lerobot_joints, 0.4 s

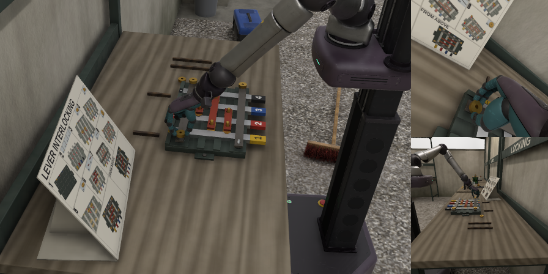R joints -55 67 -36 98 -40 -5 97, 564 207 63, 0 1 -100, 99 -16 0, 20, tips 14 27 124, 24 63 126, 6 62 125, -10 43 56, -22 42 51. Torso joints 843. Base. Camera 513 1410 951, -2 -80 -60, -100 -2 5
{"j1.pos": -55.5, "j2.pos": 66.7, "j3.pos": -35.9, "j4.pos": 97.7, "j5.pos": -40.1, "j6.pos": -5.0, "j7.pos": 96.7, "grip.pos": 21, "thumb_x.pos": 13.7, "thumb_y.pos": 27.4, "thumb_z.pos": 124.4, "index_x.pos": 23.6, "index_y.pos": 63.0, "index_z.pos": 125.5, "middle_x.pos": 6.3, "middle_y.pos": 62.5, "middle_z.pos": 124.8, "ring_x.pos": -9.8, "ring_y.pos": 42.6, "ring_z.pos": 56.1, "little_x.pos": -22.1, "little_y.pos": 41.8, "little_z.pos": 51.0, "t1.pos": 843.4, "forward.pos": 0.0, "left.pos": 0.0, "turn_left.pos": 0.0}

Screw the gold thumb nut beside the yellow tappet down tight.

{"j1.pos": -49.8, "j2.pos": 70.0, "j3.pos": -24.8, "j4.pos": 75.4, "j5.pos": -16.7, "j6.pos": 48.4, "j7.pos": 118.0, "grip.pos": 5, "thumb_x.pos": 19.7, "thumb_y.pos": 52.6, "thumb_z.pos": 116.3, "index_x.pos": 21.4, "index_y.pos": 50.4, "index_z.pos": 120.9, "middle_x.pos": 6.2, "middle_y.pos": 55.7, "middle_z.pos": 122.6, "ring_x.pos": -9.9, "ring_y.pos": 42.4, "ring_z.pos": 56.2, "little_x.pos": -21.7, "little_y.pos": 41.7, "little_z.pos": 51.1, "t1.pos": 843.4, "forward.pos": 0.0, "left.pos": 0.0, "turn_left.pos": 0.0}
